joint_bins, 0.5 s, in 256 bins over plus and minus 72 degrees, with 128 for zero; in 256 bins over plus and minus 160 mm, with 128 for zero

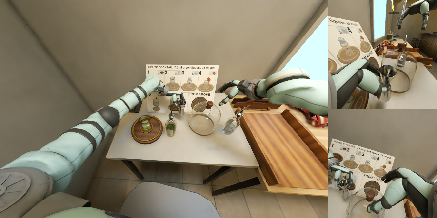R joints 74 73 -60 121 78 -63 105, 512 -139 253, 8 49 -87, 100 -7 5, 69, tips 13 -1 105, 17 80 105, 3 81 105. L joints 62 25 -37 53 130 -83 9, 553 18 116, -54 -51 -67, -67 74 -3, 7, tips 12 -26 104, 13 -52 105, 6 -38 53. Torso joints 280. Base. Head 13 43. Camera 121 17 566, 65 16 -74, 22 -98 -2

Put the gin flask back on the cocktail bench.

142 112 117 114 140 105 116 171 128 133 128 128 121 128 128 122 128 128 117 130 105 127 127 111 0 128 128 128 128 128 128 128 128 128 128 128 128 128 128 128
